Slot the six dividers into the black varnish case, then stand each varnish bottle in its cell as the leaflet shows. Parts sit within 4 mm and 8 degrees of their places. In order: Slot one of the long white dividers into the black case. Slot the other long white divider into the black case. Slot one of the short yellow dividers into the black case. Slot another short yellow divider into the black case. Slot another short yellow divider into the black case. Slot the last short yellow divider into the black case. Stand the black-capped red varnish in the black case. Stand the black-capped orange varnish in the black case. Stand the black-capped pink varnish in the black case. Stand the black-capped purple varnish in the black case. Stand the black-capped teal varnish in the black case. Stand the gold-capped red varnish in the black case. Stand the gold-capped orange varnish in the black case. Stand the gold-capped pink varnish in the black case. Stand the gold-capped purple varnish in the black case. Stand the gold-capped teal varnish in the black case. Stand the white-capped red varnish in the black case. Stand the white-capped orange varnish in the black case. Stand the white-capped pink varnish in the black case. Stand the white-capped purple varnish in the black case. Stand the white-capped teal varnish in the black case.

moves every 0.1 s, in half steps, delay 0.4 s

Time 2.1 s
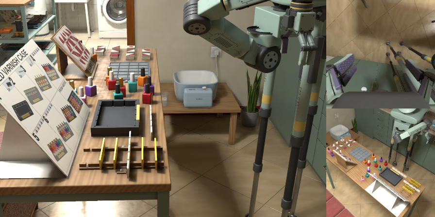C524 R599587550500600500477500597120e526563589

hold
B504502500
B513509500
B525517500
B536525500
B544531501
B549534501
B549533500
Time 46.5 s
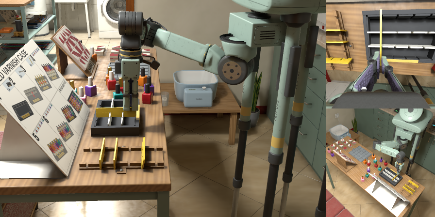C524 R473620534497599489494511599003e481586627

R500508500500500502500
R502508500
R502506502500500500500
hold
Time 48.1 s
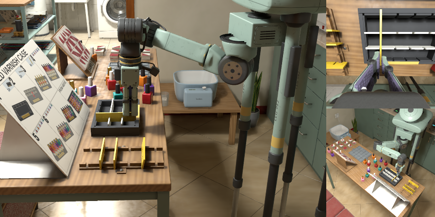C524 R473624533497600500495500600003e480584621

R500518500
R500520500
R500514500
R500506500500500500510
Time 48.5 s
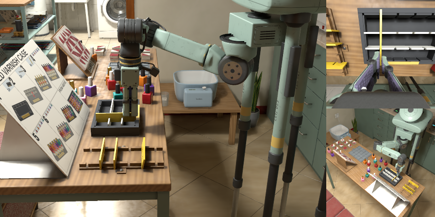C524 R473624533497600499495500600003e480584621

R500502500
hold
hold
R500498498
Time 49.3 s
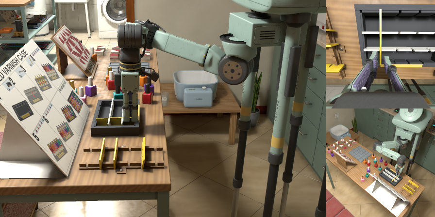C524 R473628533497600499495500600016e479586622

R506452470500524500500
R508476459500532500500
R509492453500536500500
R509498451500538500500
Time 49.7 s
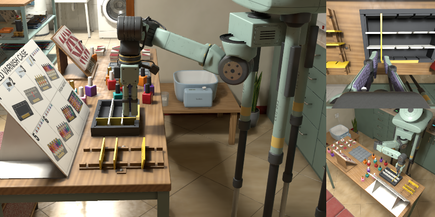C524 R473621532498600499497501600016e480582620

R511500451500538500500
R511500453498538500500
R511500451498538500500
R509500453498538498500
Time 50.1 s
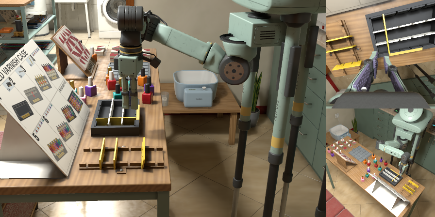C524 R474614524498600500519500598016e480576612

R511500451498538498500
R511500451498538500500
R511500451500538500500
R509500453500538500500e501502454
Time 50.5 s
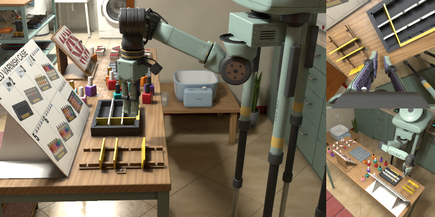C524 R477614514498600500545501589016e480572602

R509500451498538500500e497514450
R511502451498538500500e501510452
R511500451500538500500
R511500451500538500500
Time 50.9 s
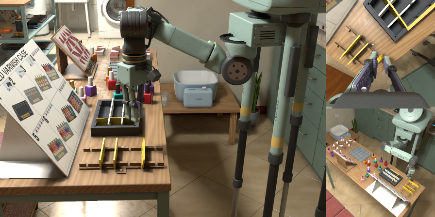C524 R479614504499600500568501573016e482569592

R509500451498538500500
R509500451498538500500
R509500453500538500500
R511500453500536500500
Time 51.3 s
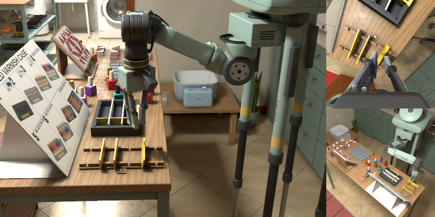C524 R481614494500600500586500551016e482571582

R510502459500532500500
R508506469498526500500
R505516480498516500500
R501524490500508500500
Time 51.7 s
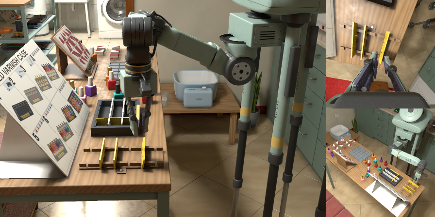C524 R483614483500600500597500525016e485569572

R500524496
R500516500
R500508500
R500504500
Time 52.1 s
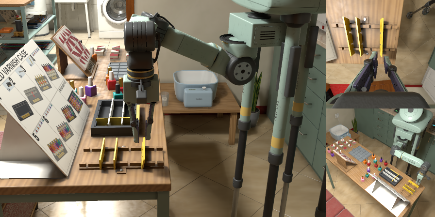C524 R485615476500600500600500507016e487570565

hold
hold
hold
R500510500
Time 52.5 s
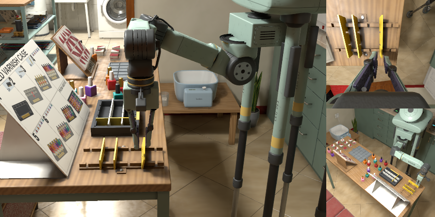C524 R485619476500600500600500505016e487571565

R502524502
R504536502
R504540502
R502534502
R500526500
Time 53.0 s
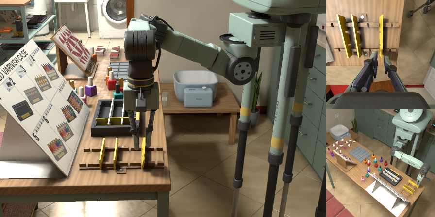C524 R485620476500600500600500505016e486572565

R496514500498500502500
R494506498
R496502500500500500500
hold
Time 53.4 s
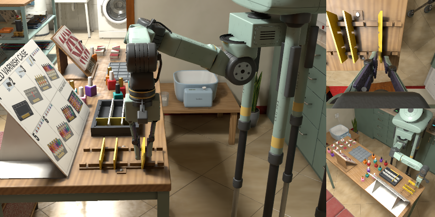C524 R486628476500600500600500505016e485575566

hold
R500500500500500500484
hold
hold
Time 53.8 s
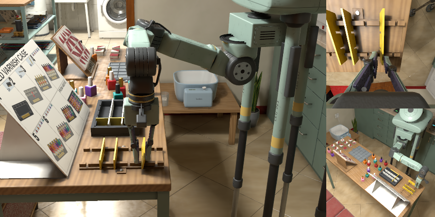C524 R485630476500600500600500505016e484575566

hold
hold
hold
hold
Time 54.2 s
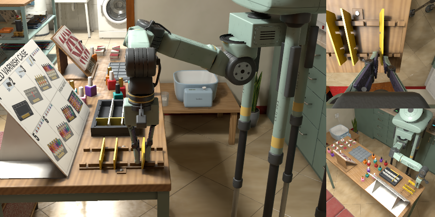C524 R485630476500600500600500505009e484575566

hold
R500496500
R500478500
R500458500
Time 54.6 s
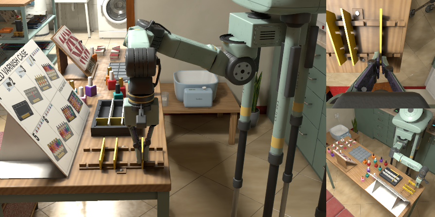C524 R485630476500600500600500505003e484575566

R498432504500496500500
R499416510500492500500
R497422522500486500500
R494444534500478500500
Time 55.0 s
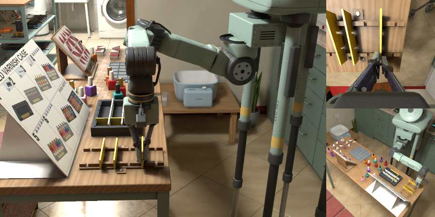C524 R485628476500600500600500505003e484575566

R491470545500470500500
R489488553502464500500
R489498555502462500500
R487500557500462498500
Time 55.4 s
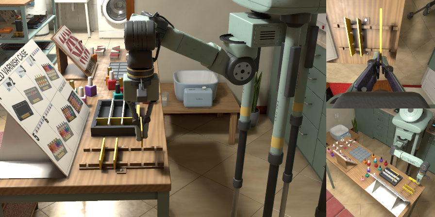C524 R484613478500600500599500511003e487569567

R487500557500462498500
R489500555502464500500
R491500555502464500500
R489500557502462500500
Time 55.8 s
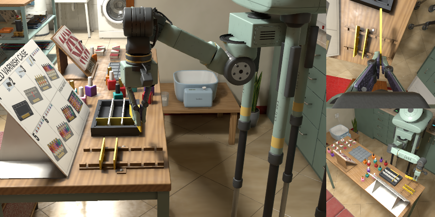C524 R482609489499600500594501535003e485568577

R487500557500462498500
R489500555500464498500
R489500555502462500500
R489500555502462500500
